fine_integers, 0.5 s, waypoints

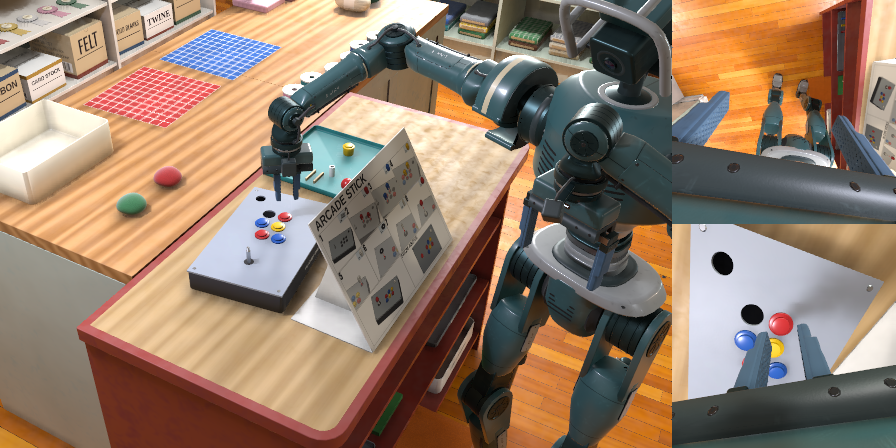R 342 -577 118, 0 -1 -100, -88 48 -1, 29. L 389 149 426, 0 0 -100, 0 -100 0, 110. Base. Camera 1182 581 1114, -52 -61 -60, -77 64 2
34227,-57662,11822,16006,-26942,178,2921,38929,14905,42579,31415,26,5,11000,0,0,0

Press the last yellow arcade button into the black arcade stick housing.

17696,-66553,12343,15905,-27051,62,2921,38902,14890,42573,31415,26,12,11000,-13,-5,0
